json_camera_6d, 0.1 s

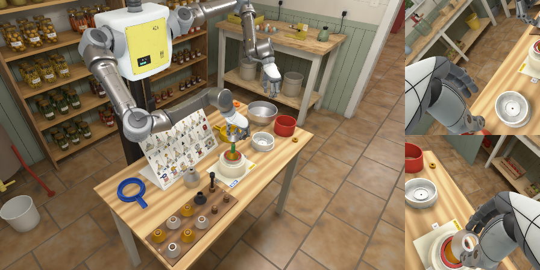R 152 -3 1207, -14 63 76, 96 27 -5, 39, tips 14 20 134, 25 73 135, 7 79 136, -11 45 65. L 342 -216 1360, 2 78 63, -37 -58 73, 42, tips 14 -21 134, 26 -80 135, 7 -80 135, -11 -44 71. Base. Camera 971, -1 -78 -63
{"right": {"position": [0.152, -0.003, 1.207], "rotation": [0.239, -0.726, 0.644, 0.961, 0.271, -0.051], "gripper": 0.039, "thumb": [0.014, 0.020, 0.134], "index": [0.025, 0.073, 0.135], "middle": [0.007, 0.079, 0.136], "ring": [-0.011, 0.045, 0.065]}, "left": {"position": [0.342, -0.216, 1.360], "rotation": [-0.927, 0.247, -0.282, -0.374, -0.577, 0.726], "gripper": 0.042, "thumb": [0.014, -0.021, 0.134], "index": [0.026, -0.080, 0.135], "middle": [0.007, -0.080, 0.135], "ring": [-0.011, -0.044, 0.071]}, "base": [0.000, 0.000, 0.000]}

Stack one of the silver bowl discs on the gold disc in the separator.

{"right": {"position": [0.153, -0.001, 1.208], "rotation": [0.241, -0.735, 0.634, 0.959, 0.280, -0.040], "gripper": 0.025, "thumb": [0.013, 0.027, 0.133], "index": [0.025, 0.071, 0.135], "middle": [0.007, 0.074, 0.135], "ring": [-0.011, 0.045, 0.065]}, "left": {"position": [0.342, -0.216, 1.360], "rotation": [-0.927, 0.247, -0.282, -0.374, -0.577, 0.726], "gripper": 0.043, "thumb": [0.014, -0.022, 0.134], "index": [0.026, -0.080, 0.135], "middle": [0.007, -0.080, 0.135], "ring": [-0.011, -0.044, 0.070]}, "base": [0.000, 0.000, 0.000]}
